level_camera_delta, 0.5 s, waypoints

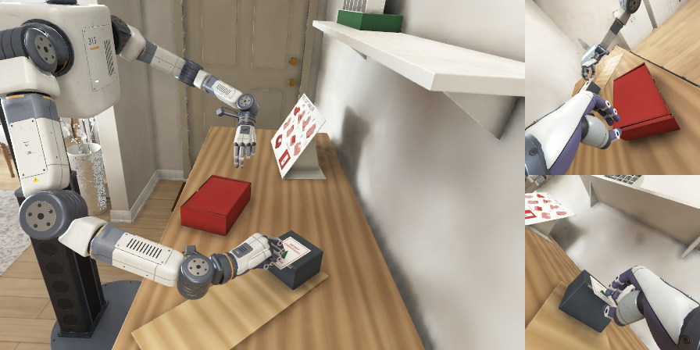R 61 574 648, 65 67 36, 50 -73 46, 15, tips 15 31 124, 23 61 126, 6 62 126, -10 40 66, -22 39 59. L -52 529 1095, 0 99 -17, 3 17 98, 10, tips 15 -35 124, 23 -59 126, 6 -59 125, -10 -40 66, -21 -39 60. Camera 1485, 3 46 89, 100 -6 0

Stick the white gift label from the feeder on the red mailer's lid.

R500500500500500500485t500508501i500491500m500491500r500500500l501500500 L500500500500500500501t500500500i500500500m500500500r500500500l501500500
